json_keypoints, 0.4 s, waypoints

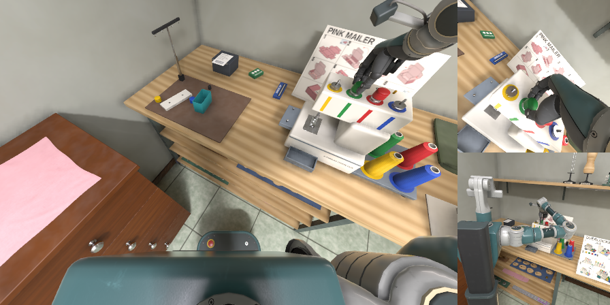R 504 -374 276, 0 0 -100, 94 -35 0, 23, tips 15 25 125, 24 62 126, 6 64 126, -10 41 58, -21 39 53. Base. Head 0 59. Camera 121 -6 543, 52 0 -86, 0 -100 0
{"arm": {"points": [504.1, -374.1, 396.0, 483.9, -366.6, 276.0, 524.4, -381.8, 276.0], "thumb": [15.3, 25.1, 125.0], "index": [24.0, 62.3, 125.5], "middle": [5.9, 64.3, 125.6], "ring": [-9.6, 40.8, 58.2], "little": [-21.1, 39.3, 53.0]}, "base": [0.0, 0.0, 0.000], "head": [-0.001, 1.027]}

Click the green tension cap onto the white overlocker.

{"arm": {"points": [504.0, -374.8, 395.4, 482.7, -366.3, 275.4, 525.8, -382.4, 275.4], "thumb": [15.2, 23.9, 124.9], "index": [23.9, 63.4, 125.4], "middle": [5.9, 66.4, 125.6], "ring": [-9.6, 41.0, 58.8], "little": [-21.1, 39.3, 53.8]}, "base": [-0.1, -0.1, 0.000]}
